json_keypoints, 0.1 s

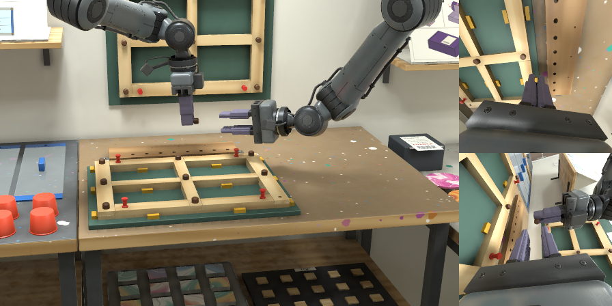R 240 2 123, 50 86 -12, 6 11 99, 26. L 286 89 120, -4 -7 -100, 95 -30 -2, 6. Base. Camera -1323 326 608, 92 -20 -33, -20 -98 2
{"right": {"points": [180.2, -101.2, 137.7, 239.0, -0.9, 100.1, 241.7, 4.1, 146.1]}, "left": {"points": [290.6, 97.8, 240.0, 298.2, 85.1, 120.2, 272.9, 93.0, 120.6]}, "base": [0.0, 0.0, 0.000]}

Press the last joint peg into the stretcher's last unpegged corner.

{"right": {"points": [188.2, -94.9, 135.1, 246.4, 6.9, 100.7, 248.6, 10.7, 146.9]}, "left": {"points": [283.2, 73.4, 243.9, 286.3, 59.1, 124.4, 268.8, 68.8, 124.4]}}
